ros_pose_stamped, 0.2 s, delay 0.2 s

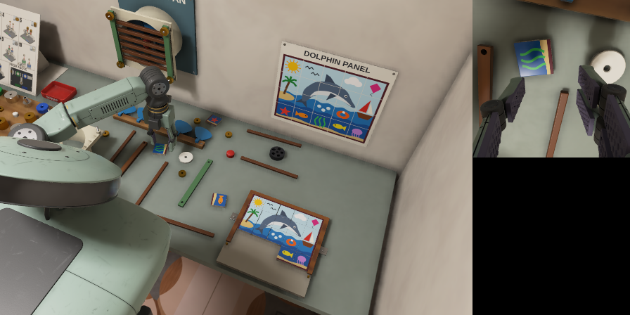R 657 132 67, -1 -1 -100, 17 -99 0, 54. Base. Camera -91 -403 1040, 61 23 -76, 39 -92 4
pose: {position: {x: 0.6570, y: 0.1315, z: 0.0671}, orientation: {x: 0.996, y: 0.084, z: -0.003, w: 0.002}}
gripper: {position: 0.0543}
base: {forward: 0.0000, left: 0.0000, turn_left: 0.000}

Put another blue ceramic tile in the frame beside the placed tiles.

pose: {position: {x: 0.6668, y: 0.1548, z: 0.0417}, orientation: {x: 0.991, y: 0.136, z: 0.002, w: -0.001}}
